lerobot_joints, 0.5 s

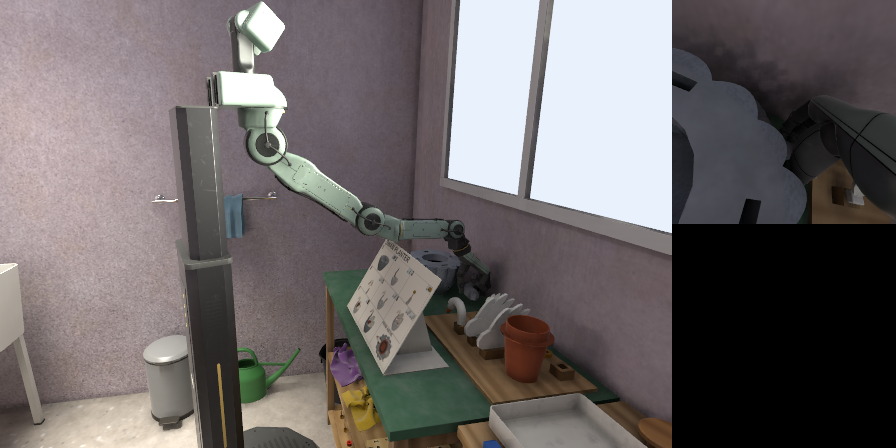R joints 10 48 38 -12 -59 24, 818 -145 48, -13 7 -99, 85 -51 -15, 35, tips 20 29 148, 31 82 150, 9 83 150, -14 52 68. Torso joints 708. Base. Camera -260 -1094 637, 45 86 -24, 88 -47 0
{"j1.pos": 10.1, "j2.pos": 47.5, "j3.pos": 38.3, "j4.pos": -11.5, "j5.pos": -59.4, "j6.pos": 24.3, "grip.pos": 30, "thumb_x.pos": 19.8, "thumb_y.pos": 28.8, "thumb_z.pos": 148.3, "index_x.pos": 30.8, "index_y.pos": 81.8, "index_z.pos": 150.1, "middle_x.pos": 8.6, "middle_y.pos": 83.1, "middle_z.pos": 149.9, "ring_x.pos": -14.2, "ring_y.pos": 51.8, "ring_z.pos": 67.8, "t1.pos": 707.8, "forward.pos": 0.0, "left.pos": 0.0, "turn_left.pos": 0.0}

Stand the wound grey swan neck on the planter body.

{"j1.pos": 10.2, "j2.pos": 45.8, "j3.pos": 54.7, "j4.pos": -10.2, "j5.pos": -73.8, "j6.pos": 21.2, "grip.pos": 17, "thumb_x.pos": 22.5, "thumb_y.pos": 58.1, "thumb_z.pos": 139.8, "index_x.pos": 29.2, "index_y.pos": 66.8, "index_z.pos": 146.1, "middle_x.pos": 7.7, "middle_y.pos": 68.2, "middle_z.pos": 145.0, "ring_x.pos": -14.3, "ring_y.pos": 51.9, "ring_z.pos": 67.8, "t1.pos": 708.0, "forward.pos": 0.0, "left.pos": 0.0, "turn_left.pos": 0.0}
